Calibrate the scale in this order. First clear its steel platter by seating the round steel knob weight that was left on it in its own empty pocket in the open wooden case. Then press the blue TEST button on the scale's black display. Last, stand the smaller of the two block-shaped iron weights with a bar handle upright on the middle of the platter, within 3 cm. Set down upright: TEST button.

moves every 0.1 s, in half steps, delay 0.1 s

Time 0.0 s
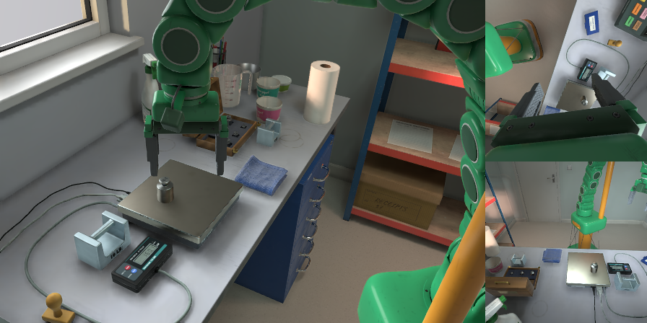C535 R484604394500600500400500491094e551523392

hold
R499502506500498500500
R498508514500496500500
R494516529502492502500
R490526547504486502500
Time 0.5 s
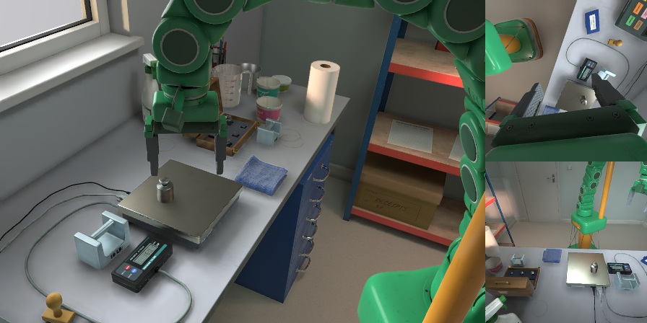C535 R484606398499600500401499488094e550524394

R488536563506478503500
R485542573507472505464
R482540574507468507500
R483538570507466507500
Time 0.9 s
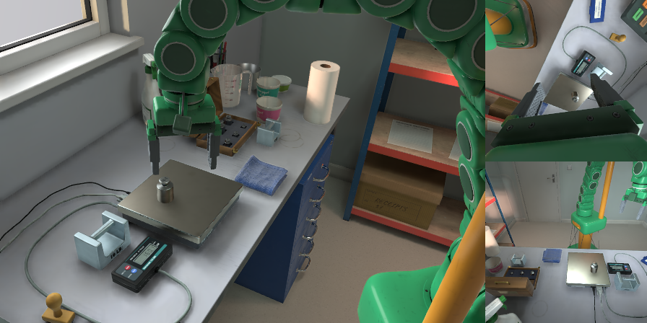C535 R481613410496600504404498472083e548527400

R483536568509466507500
R485536567509466505500
R486536563509466505500
R484534560509466507500
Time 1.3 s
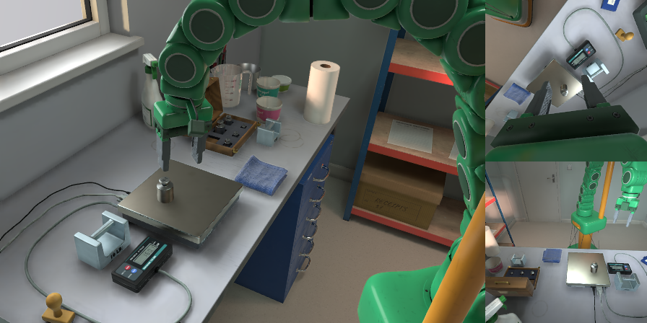C535 R477622427490599508416496445058e546532410

R486534563509466507500
R484534562509466507500e499524552
R484538562509466505500e497528554
R484540564507466505500e495530552
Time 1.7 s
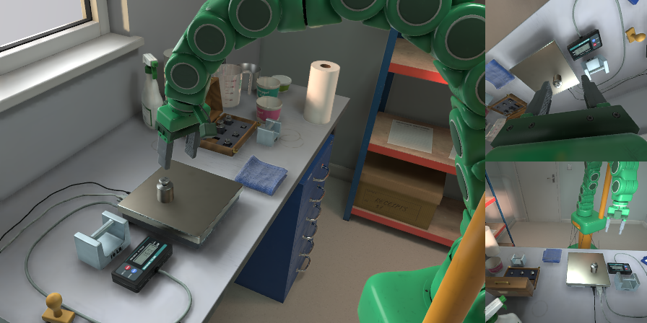C535 R474629439484598511431497428058e546535418

R483544570507466505500
R480550574509466507500
R478558574507472507500
R478566574505478505500
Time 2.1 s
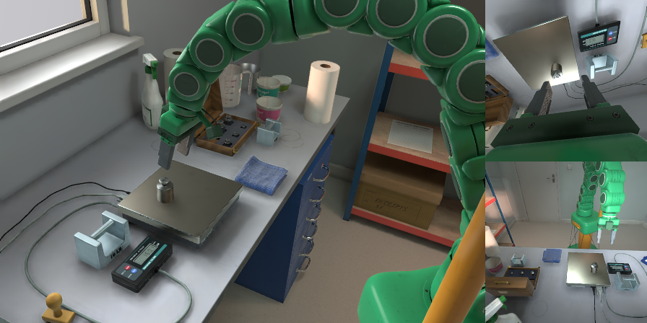C535 R469641456477597511453499412058e543545434

R478568562504486502500
R480564544
R486550528
R490532515
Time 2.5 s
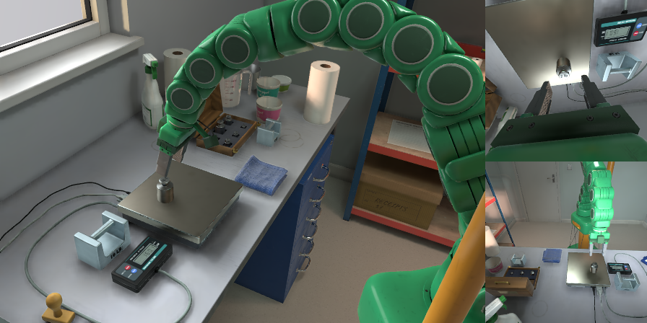C535 R465655466476596511459500409058e537556442

R493516507
R498506504
hold
hold
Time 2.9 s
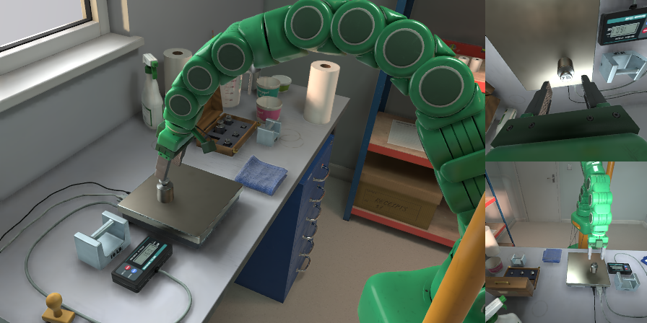C535 R464657467475596511459500409058e536557442

R500502500
R498506500
R496514501
R494526503
R491536505
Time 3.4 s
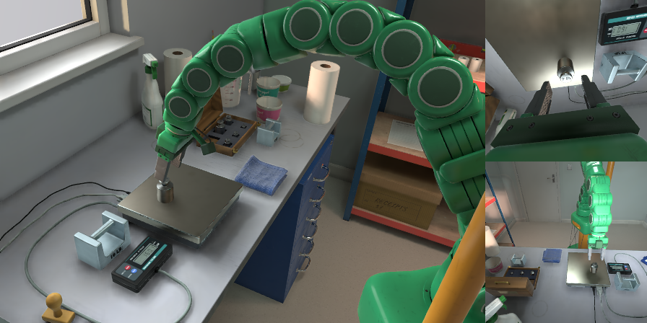C535 R464659467475596511459500409058e535559443

R492534503
R494524503
R496518503
R496514501
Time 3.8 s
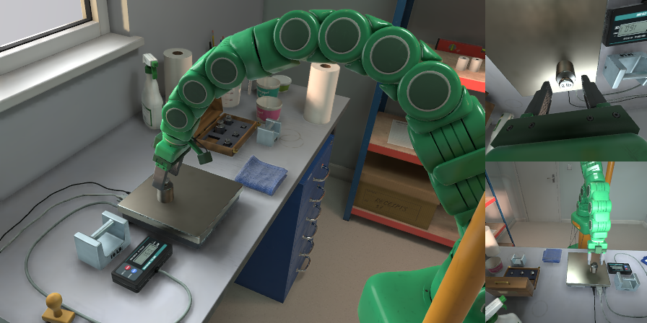C535 R462666468475596511459500409058e532564444

R498508500
R500502500
R500500500500500500460
R500500500500500500460
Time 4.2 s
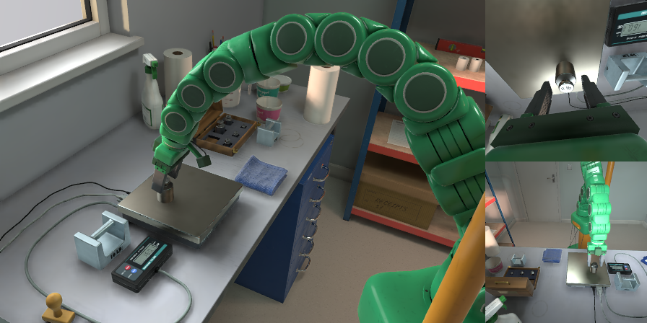C535 R462667468475596511459500409058e531564444

R500500500500500500460
R500498500500500500460
R500498500500500500472
hold
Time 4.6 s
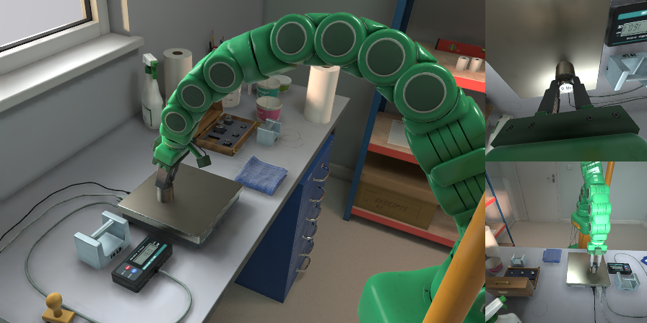C535 R462668469475596511459500409028e531564444

hold
hold
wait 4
R500488500
R502478502
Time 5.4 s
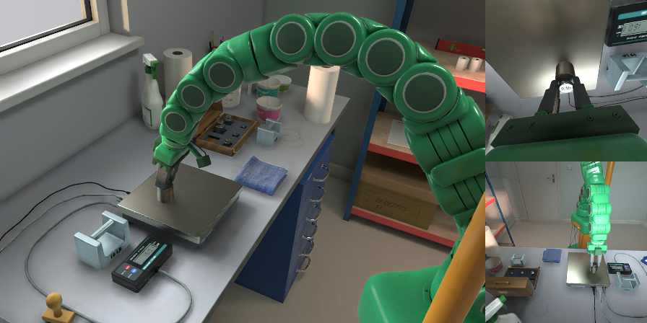C535 R462667468475596511459500409028e531564444

R504464515
R508456529
R515456552
R521468575
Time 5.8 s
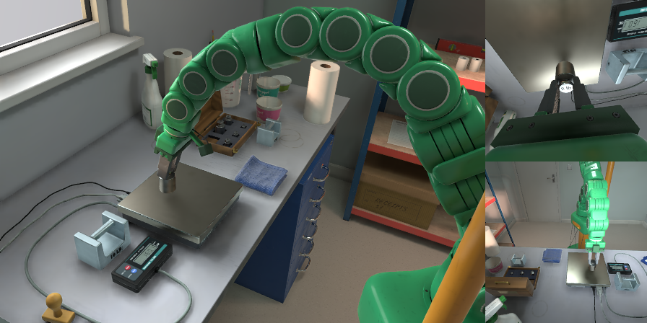C535 R463660475476596511459500409028e535561447

R525482590
R526492596
R527494600e523528555
R527496600e520532551
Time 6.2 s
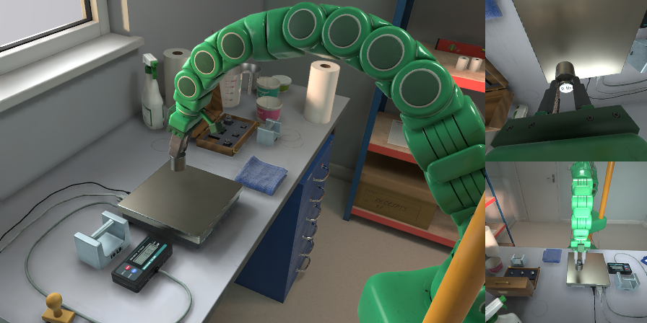C535 R468658493476596511459499409028e538563456

R529496603
R527496600
R527494604
R527496600
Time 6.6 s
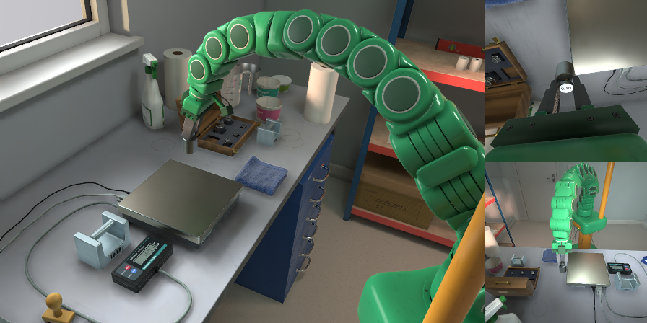C535 R475658518476596510459499409028e540572469

R527496602
R527494602
R526498594
R523496584e486554543
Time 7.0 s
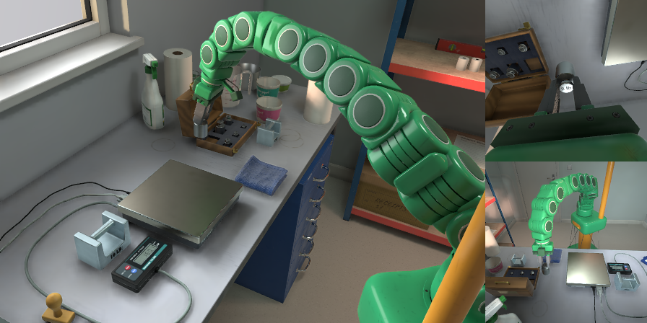C535 R480658537476596510459499409028e538579477

R520498579
R519506575
R518514567
R513524552
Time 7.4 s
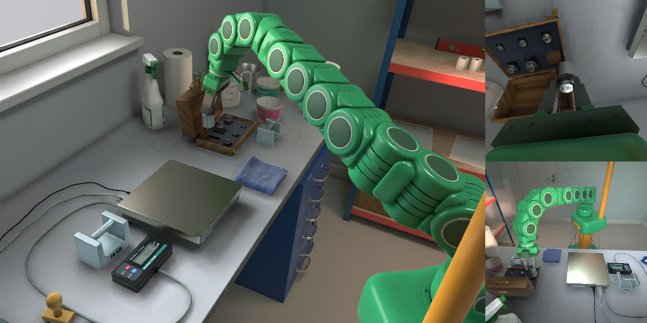C535 R485660556475596511459500409028e536594490

R510534530
R506524515
R503512504
R502502500e500508498
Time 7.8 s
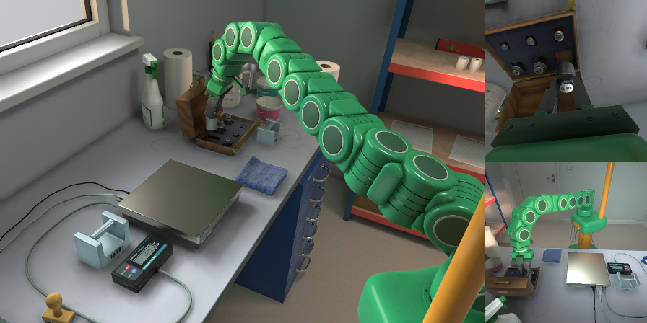C535 R486667560475596511459500409028e536600494

Re500506498
R500494500
hold
hold
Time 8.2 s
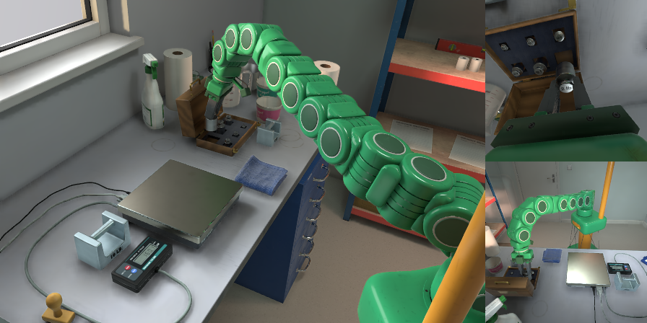C535 R486667560475596511459500409028e536601494

R502506498
R502520498
R500534498
R500542498
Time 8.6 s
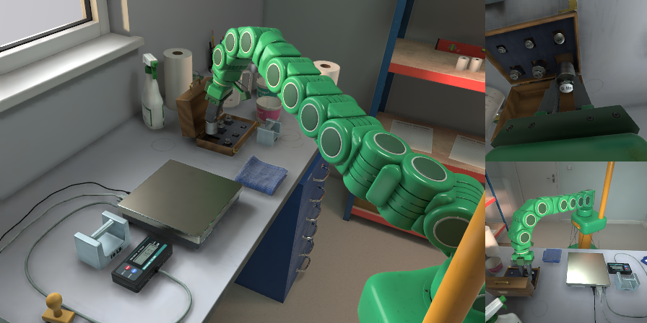C535 R486672560475596511459500409028e536603494

R500536498
R502526496
R500514500
R500510500
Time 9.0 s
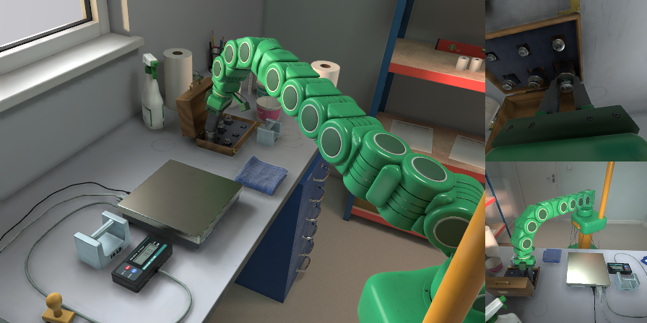C535 R486680560475596511459500409028e536605494

hold
hold
R500502500500500500522
R500498500
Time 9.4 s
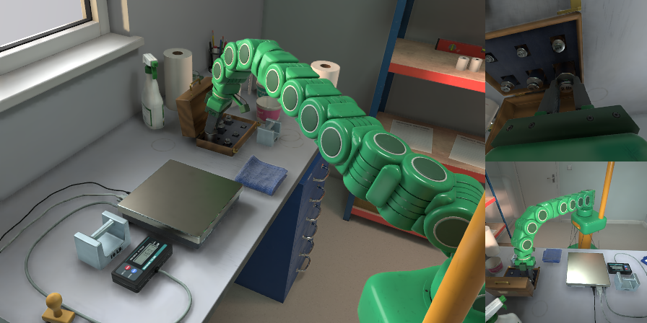C535 R486680560475596511459500409038e536606494

hold
hold
hold
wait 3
R502490498
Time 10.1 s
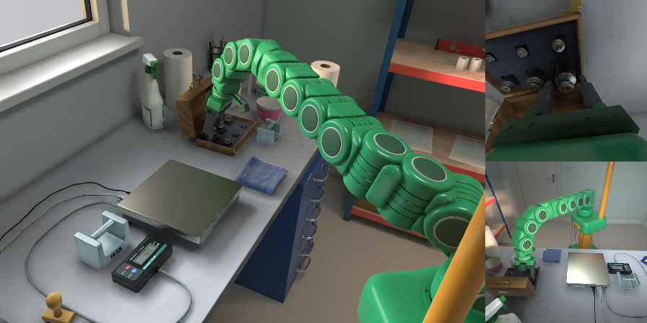C535 R486680560475596511459500409050e536606494

R507476495
R510456485e510462483
R511440475e512446473
R506440456e513434463
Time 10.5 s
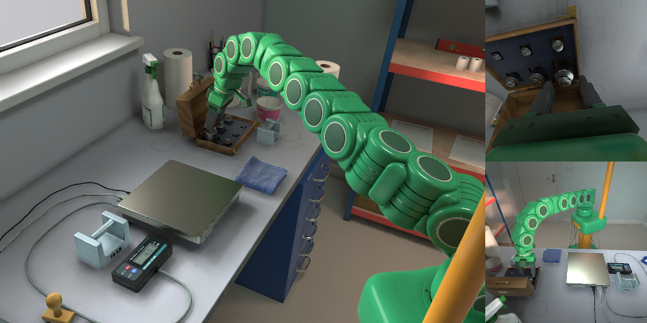C535 R488673558475596511459500409050e537601492

R498454437e512432455
R486470420498500498500
R482488409497500496500
R474492402499500494500
